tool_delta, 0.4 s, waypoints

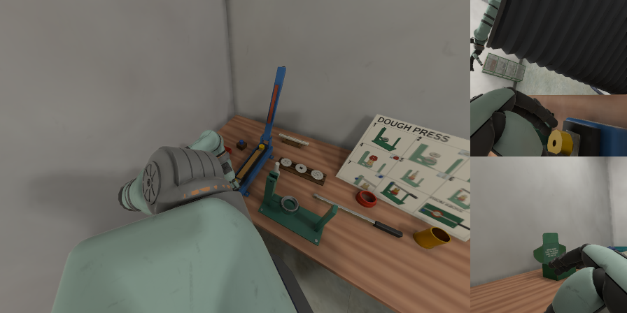R 502 452 -255, 38 47 80, 89 -43 -17, 81, tips 13 -10 103, 18 89 104, 3 90 105. L -39 559 359, 27 95 12, -39 0 92, 32, tips 10 -15 105, 18 -60 106, 4 -59 105. Base. Head 68 46. Camera 645, -5 74 67, 100 7 0

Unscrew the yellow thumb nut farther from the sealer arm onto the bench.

R500500501500500500500 L501508501503500511489t503496500i500508500m500506500 E500500
